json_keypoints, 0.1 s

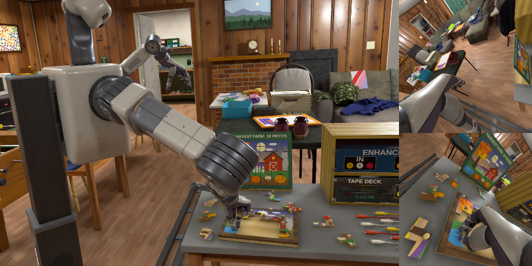R 395 -256 35, 5 -2 -100, 88 47 3, 3, tips 15 37 125, 24 55 125, 7 54 126, -10 42 59, -21 41 54. L 551 295 446, 0 0 -100, -100 0 0, 96, tips 15 12 123, 21 -106 124, 4 -106 125, -13 -107 122, -28 -104 102. Base. Camera -242 -1014 611, 55 80 -25, 82 -57 -6
{"right": {"points": [389.4, -254.2, 155.2, 384.9, -261.7, 35.0, 405.4, -250.7, 35.8], "thumb": [14.9, 36.6, 124.6], "index": [23.6, 55.5, 125.4], "middle": [6.7, 54.2, 126.4], "ring": [-9.6, 42.2, 59.0], "little": [-21.2, 40.7, 53.5]}, "left": {"points": [550.7, 295.6, 566.4, 492.6, 295.4, 446.4, 608.6, 295.5, 446.4], "thumb": [15.1, 12.0, 123.1], "index": [21.1, -105.7, 124.2], "middle": [4.0, -106.2, 125.3], "ring": [-12.5, -106.9, 121.5], "little": [-28.1, -104.4, 102.2]}, "base": [0.0, 0.0, 0.000]}

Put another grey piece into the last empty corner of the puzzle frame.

{"right": {"points": [389.3, -253.7, 153.1, 386.0, -260.6, 32.9, 404.1, -251.0, 33.6], "thumb": [13.7, 37.8, 123.7], "index": [23.5, 54.3, 124.8], "middle": [5.9, 52.3, 125.5], "ring": [-9.7, 41.8, 59.5], "little": [-21.6, 40.7, 53.1]}, "left": {"points": [550.7, 295.6, 566.4, 492.6, 295.5, 446.4, 608.6, 295.6, 446.3]}, "base": [0.1, 0.1, 0.000]}
